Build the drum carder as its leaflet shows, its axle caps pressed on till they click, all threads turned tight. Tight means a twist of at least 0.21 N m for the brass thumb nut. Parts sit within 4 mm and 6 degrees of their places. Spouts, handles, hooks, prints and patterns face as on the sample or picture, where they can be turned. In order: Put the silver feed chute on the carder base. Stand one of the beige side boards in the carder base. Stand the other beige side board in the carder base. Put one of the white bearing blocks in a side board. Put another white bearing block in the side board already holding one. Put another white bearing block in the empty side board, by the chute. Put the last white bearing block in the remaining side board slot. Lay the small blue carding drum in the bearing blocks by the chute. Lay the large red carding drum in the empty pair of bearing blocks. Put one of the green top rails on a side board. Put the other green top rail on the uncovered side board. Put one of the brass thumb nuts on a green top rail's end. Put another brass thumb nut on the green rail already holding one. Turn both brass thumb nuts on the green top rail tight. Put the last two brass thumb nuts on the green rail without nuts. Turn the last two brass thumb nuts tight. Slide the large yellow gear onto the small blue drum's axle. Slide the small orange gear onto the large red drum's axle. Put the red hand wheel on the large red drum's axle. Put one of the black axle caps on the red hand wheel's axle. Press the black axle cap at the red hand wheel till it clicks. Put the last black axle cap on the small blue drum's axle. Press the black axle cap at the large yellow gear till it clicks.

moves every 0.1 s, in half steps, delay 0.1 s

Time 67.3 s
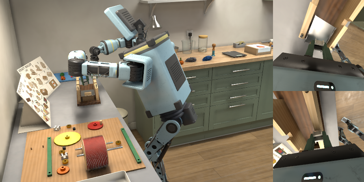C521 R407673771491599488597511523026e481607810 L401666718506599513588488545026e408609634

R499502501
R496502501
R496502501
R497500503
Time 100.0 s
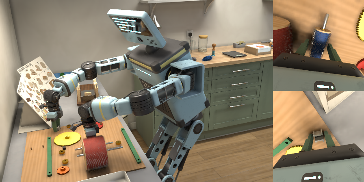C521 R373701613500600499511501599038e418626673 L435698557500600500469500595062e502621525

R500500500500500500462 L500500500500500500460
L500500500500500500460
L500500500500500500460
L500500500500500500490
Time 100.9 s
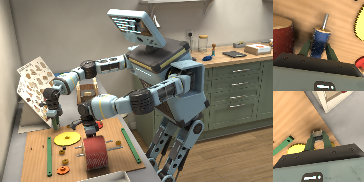C521 R373694612501600499515501599026e418623674 L435693557500600500469500595049e502619524

R516440485494524500500 L503448511500486500500
R528432475493530499500 L504436524500476500500
R538430468492534497500 L508430540500470500500
R544434465489534497500 L511432554500466500500
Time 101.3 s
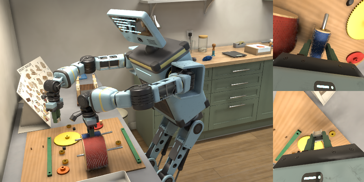C521 R380680607501600493536507593026e417615678 L437679563500600500452500588049e502612524

R545438464490534496500 L512438561500464500500
R543440464490534496500 L512440567500464500500
R538448465493528496500 L514444568500464500500
R531460472494522497500 L514442568500464500500
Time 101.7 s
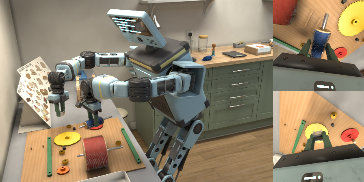C521 R389668599501599486556511582026e417608679 L439667577500600500430500572049e499605528

R518478485496514499500 L512444569500464500500e483456531
L512446567501466499500
L511454557501470499500
L510466544500476500500
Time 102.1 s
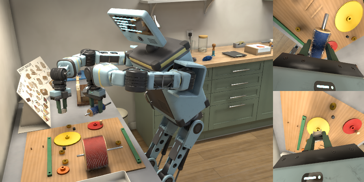C521 R390666598501599485560511579026e417607679 L442657590501600501415500553049e496597534

L505478525500486500500
hold
hold
hold
B500498497
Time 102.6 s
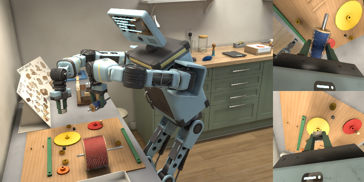C521 R390666598501599485560512579026e417607679 L442655592501600501413500550049e495595536

B500493488
B499486476
R499500504 B499479464
B499473455
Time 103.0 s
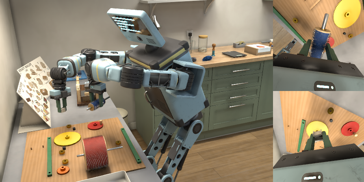C521 R385666612500599485565511575026e417606691 L437655603501600501417500555049e486595544

B498468448
B498466445
B498467445
B498469447
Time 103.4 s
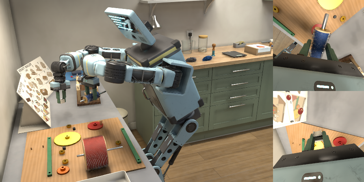C521 R376666651497599485576512564026e420606724 L425655634501600500426500568049e464595567

B498472453
B498478462
B499484473
B500492485
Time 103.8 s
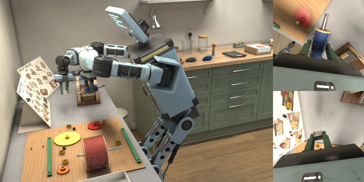C521 R373666680496599485583512554026e426607747 L420655657501600500435501576049e451595586

B500496493
B502493488
B505486475
B507478461
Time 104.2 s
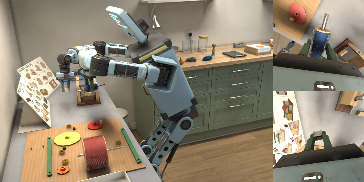C521 R373666685495599486585511552026e427606754 L419655661501600501437500578049e446595593

B508472451
B509467445
B510466442
B510467443
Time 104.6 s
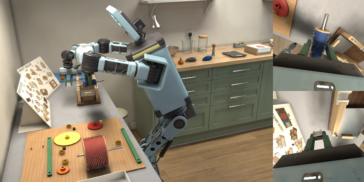C521 R371666727493599487592512537026e436606783 L412655695501600500452500587049e428595620

B509470447
B507474455
B506481466
B504488479
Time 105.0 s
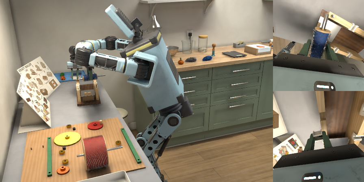C521 R374666760491599487596512524026e446607806 L411655723501600500464501593049e417595646

B501495491
hold
hold
hold
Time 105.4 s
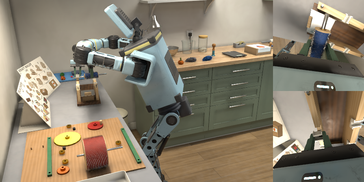C521 R375666763491599488597512522026e448606808 L411655725501600500465500594049e416595648

hold
R499504501
R499516499
R497528494
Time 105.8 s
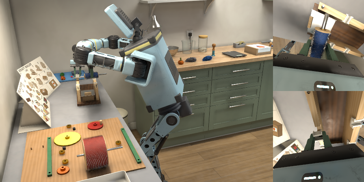C521 R375667763491599488597512522026e448607808 L411655725501600500465500594049e416595648

R499524496
hold
R500502500
hold
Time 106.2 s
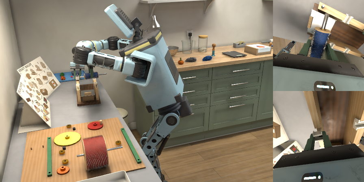C521 R375670763491599488597512522026e447609807 L411655725501600500465500594049e416595649

hold
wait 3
R501500499
hold
hold
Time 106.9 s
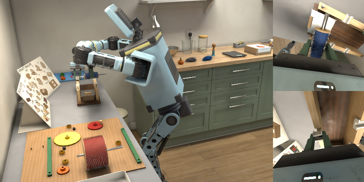C521 R375671762491599488597512522026e447609807 L411655725501600500465500594049e416595649

hold
R501500504
R501502507
R501504504
R501508501
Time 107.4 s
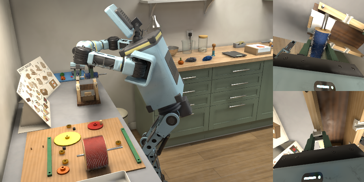C521 R375671763491599488597512522026e447609808 L411655725501600500465500594049e416595649

R500508500
R500508500
R500506500
R500504500
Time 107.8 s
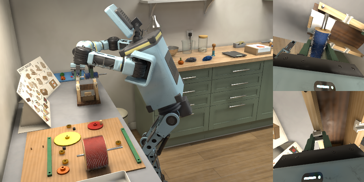C521 R375673763491599488597512522026e447610808 L411655725501600500465500594049e416595649

R499502501
R496500501
R496500501
R497502503
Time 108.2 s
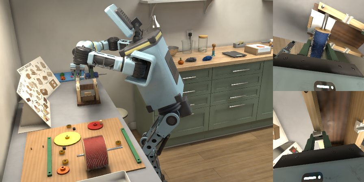C521 R374673763491599488597512522026e447610807 L411655725501600500465500594049e416595649

R499504501
R500504500503500497500
R501506499507500493500
R501508499511500492500
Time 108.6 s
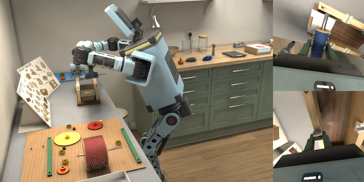C521 R375674763494599491597508523026e446610805 L411655725501600500465500594049e416595649

R501506499509500494500
R500502497503500497500
hold
hold
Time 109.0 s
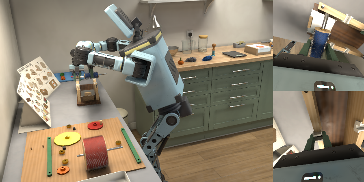C521 R375675763496600494597505523026e445611802 L411655725501600500465500594049e416595649

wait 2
R500508500504500496500
R500516497510500493500
R500522497509500494500
R500520497
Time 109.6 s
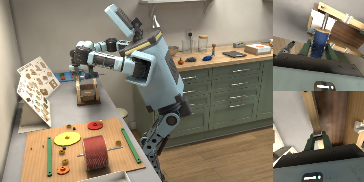C521 R374678763500600499597501523026e443612799 L411655725501600500465500594049e416595649

R501512499
hold
hold
hold
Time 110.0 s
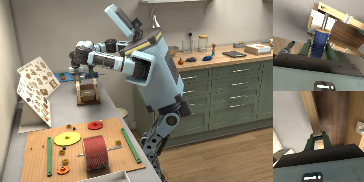C521 R375679763500600499597501523026e443613799 L411655725501600500465500594049e416595649

R500502497499500499512
hold
R500500500
hold
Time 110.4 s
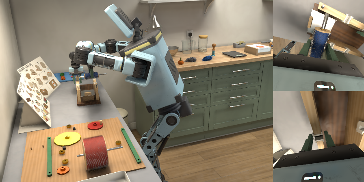C521 R375679763500600498597500523038e443613798 L411655725501600500465500594049e416595648

R500488503
R500470500
R501454504501496501491 L493500510500502500500
R501446513501492501500 L479502530500504500500
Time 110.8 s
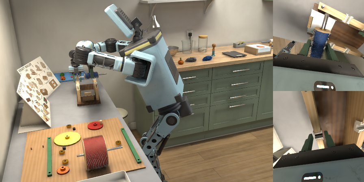C521 R375674763500600499597500524030e443610799 L411655726501600500466500594049e416595649

R503448531500482500500 L464506549500508500500
R504456555500472500500 L451510565500510500500
R507466575500466500500 L451522565500510500500
R508476585500464500500 L460536556501512501500
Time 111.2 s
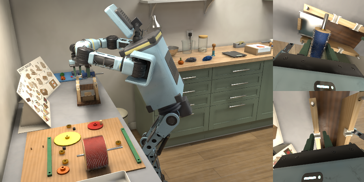C521 R376663776500600499590501544029e447605805 L400659740502600500473501596049e416599663

R509488589500464500500 L471540539501510501500
R509492592500464500500 L483536523501506501500
R511494593500464500500 L491530508
R509494592500464500500 L497524503
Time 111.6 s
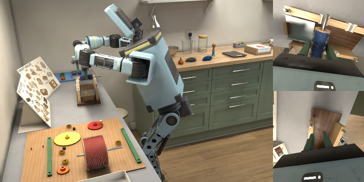C521 R377662796500600499575501567029e452606815 L397666744501600500477500597049e417605669

R509494592500462500500 L499516501
R509494592501462501500 L500508500
R509496584501468501500 L500502500
R508498568501474499500 L501500499
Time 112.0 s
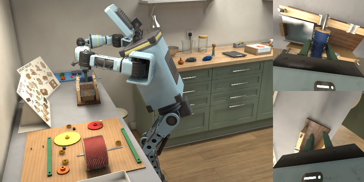C521 R379661815499600499556501583029e456606821 L397668744501600500477500597049e417606670

R505498545501462499500
R500498520500434500500
R499500504500416500500 L500498500
R501500499501410501500
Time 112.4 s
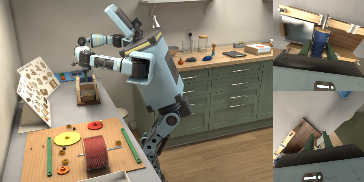C521 R379660819500600499518500598029e457607822 L397669744501600500477500597049e417606670

R501500499501408501500e503494503
R500500500500408500500
R500500500500408500500
R500502500500408500500
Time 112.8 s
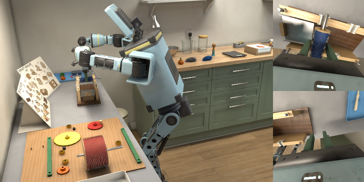C521 R379661819500600500445500583029e457607822 L397669744501600500477500597049e417606670

R500498500500428500500
R500498500500464500500
hold
hold
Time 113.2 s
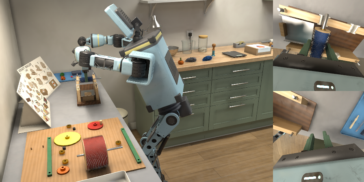C521 R379660819500600500426500567029e457607822 L397669744501600500477500597049e417606670

hold
hold
hold
L501498499
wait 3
L499510499500500503500
L497522500499500504500
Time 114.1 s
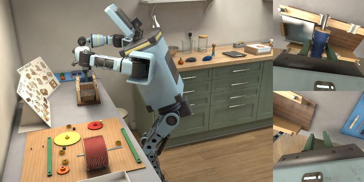C521 R379660819500600500426500568029e457607822 L397669744500600500477500597049e417606669

L497526500499500507500
L499522501499500507500
L500518500
L501514499
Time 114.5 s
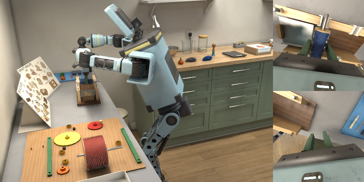C521 R379660819500600500426500568029e457607822 L397674744496600499477500597049e417608670

L503508500
hold
L504502501
hold
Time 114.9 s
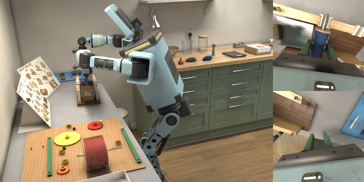C521 R379660819500600500426500568029e457607822 L397676744496600499477500597049e417609670

L500506500500500497500
L499508499501500496500
L500506500
hold
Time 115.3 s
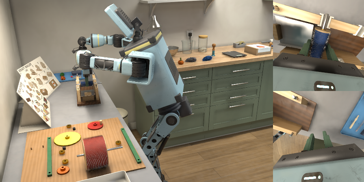C521 R379660819500600500426500568029e457607822 L397677744498600500477500597049e417610670

hold
L500506500500500497500
L499512499501500493500
hold
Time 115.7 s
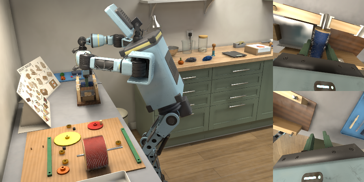C521 R379660819500600500426500568029e457607822 L397679744500600500477500597049e417612670

hold
hold
L500502500500500500513
hold
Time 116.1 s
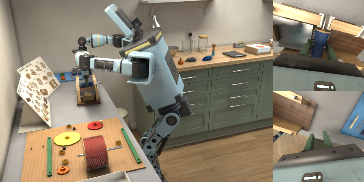C521 R379660819500600500426500568029e457607822 L397679744501600501477499597062e416612670

hold
hold
L500498500
L500482500
L500462500
